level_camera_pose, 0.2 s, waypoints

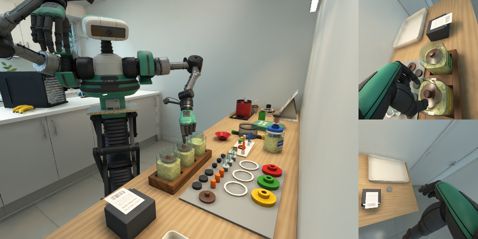R -343 -56 572, 0 100 0, 29 0 -96, 96, tips 15 -12 123, 21 106 124, 4 106 125, -13 107 122, -28 104 102. L 20 325 816, 1 100 -1, 0 1 100, 24, tips 15 -19 124, 14 -72 126, 7 -44 63, -10 -42 56, -22 -42 51. Base. Camera 491, 0 27 96, 100 1 0
R414486393500600500529500404096t500500500i500500500m500500500r500500500l500500500 L505581454501600499500501600024t500500500i500500500m500500500r500500500l500500500 B500500500

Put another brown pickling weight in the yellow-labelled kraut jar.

L507575448501600499497501600029t500501501i501497500m500500506r501503503l501503503
